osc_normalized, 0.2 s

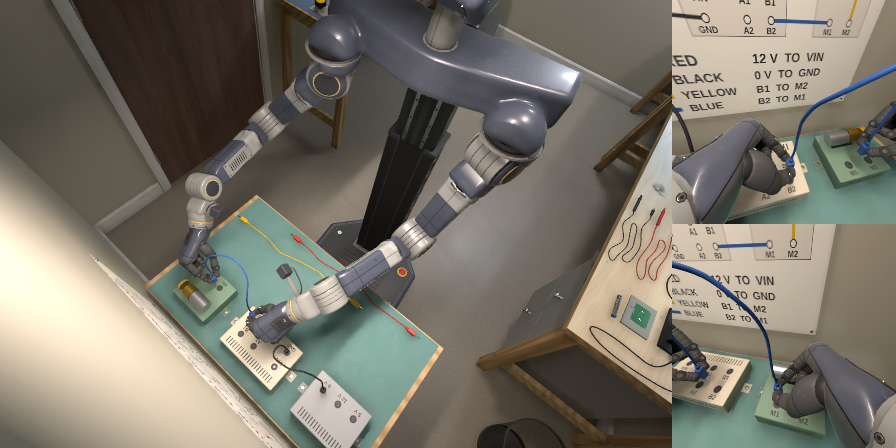R 567 -235 912, 13 60 -79, 98 -19 3, 2, tips 16 34 124, 16 56 126, 7 45 63, -10 43 56, -22 42 51. L 584 -76 914, -1 -61 -79, -100 4 -2, 2, tips 15 -33 124, 16 -55 126, 6 -45 63, -10 -43 56, -22 -42 51. Base. Camera 704 167 1819, -45 -22 -87, -56 82 8

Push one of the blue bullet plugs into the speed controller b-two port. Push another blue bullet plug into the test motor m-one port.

[0.010, 0.023, -0.099, 0.091, -0.010, 0.090, 1.00, 0.000, 0.000, 0.000, 0.000, 0.000, 0.000, 0.000, 0.000, 0.000, 0.000, 0.000, 0.000, 0.000, 0.000, 0.000, 0.006, -0.030, -0.095, -0.085, 0.008, -0.095, 1.00, 0.000, 0.000, 0.000, 0.000, 0.000, 0.000, 0.000, 0.000, 0.000, 0.000, 0.000, 0.000, 0.000, 0.000, 0.000, 0.000, 0.000, 0.000]
